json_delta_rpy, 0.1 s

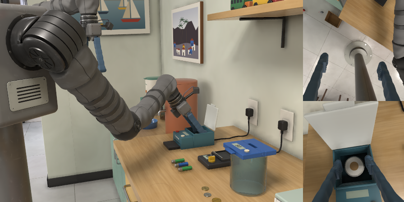R 728 -282 58, 44 -39 -81, -67 -75 0, 59. L 416 11 352, 0 0 -100, -35 -94 0, 124. Camera -421 -788 457, 82 53 -21, 54 -84 -4

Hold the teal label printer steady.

{"right": {"position": {"x": -0.1, "y": 0.4, "z": -4.6}}}
